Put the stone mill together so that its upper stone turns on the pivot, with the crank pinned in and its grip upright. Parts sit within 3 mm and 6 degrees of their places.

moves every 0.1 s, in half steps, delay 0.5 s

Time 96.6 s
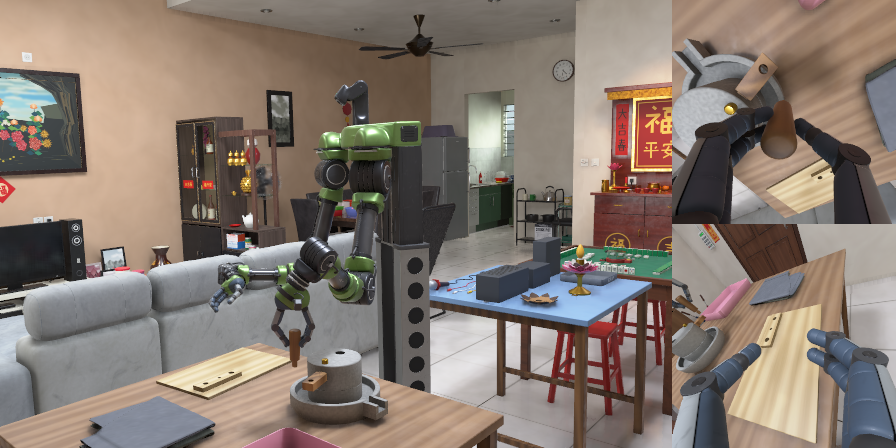C507 R395626763481537409412536533050t500466646i512533647m488533647e473611846 L471619627499600500402499483021t500518645i512480646m488480647e512602704

hold
hold
hold
L501498504
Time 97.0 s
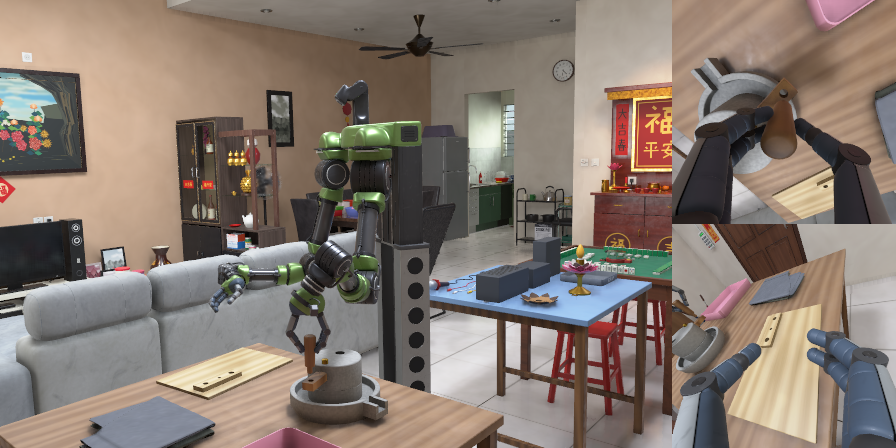C507 R395626763481537409412536533050t500466646i512533647m488533647e473611846 L477621622500600500402500481021t500518645i512480646m488480647e515601702

hold
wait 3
L500498500
L501500498
L501502496503500499500
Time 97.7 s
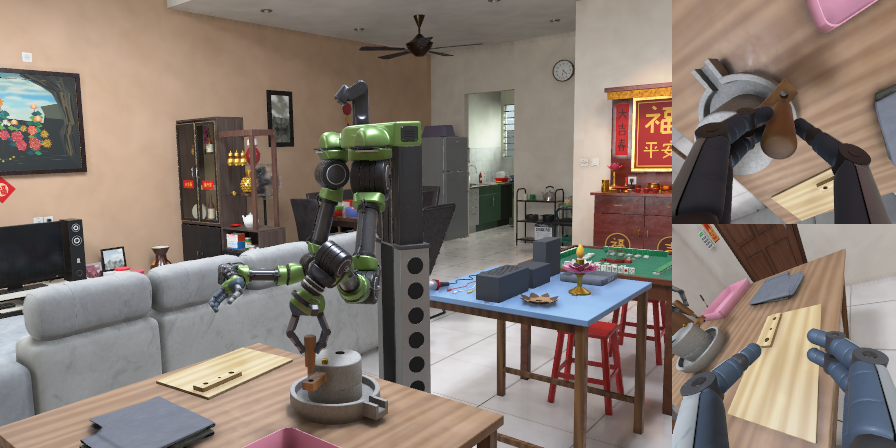C507 R395626763481537409412536533050t500466646i512533647m488533647e473611846 L477621623500600500402500481021t500518645i512480646m488480647e515601702

L502504494
L501504492503500497500
L501504490
L501504492503500497500
L503506492t500489496i500511496m500513495
L501506496
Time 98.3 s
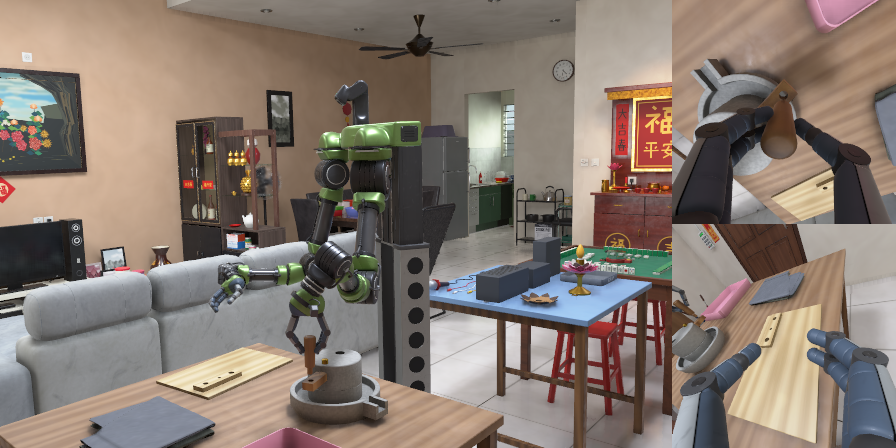C507 R395626763481537409412536533050t500466646i512533647m488533647e473611846 L477621622500600501402500481021t500518645i512480646m488480647e514601701

L501508498
L500508500
L501510503
L501510503
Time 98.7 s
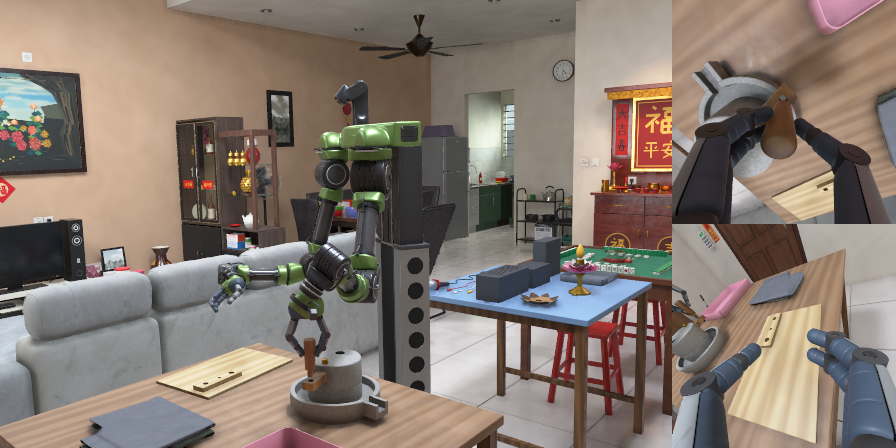C507 R395626763481537409412536533050t500466646i512533647m488533647e473611846 L477623620502600502402502481021t500518645i512481646m488480647e514599699

L501512503
L501512503
L501512503
L503510505
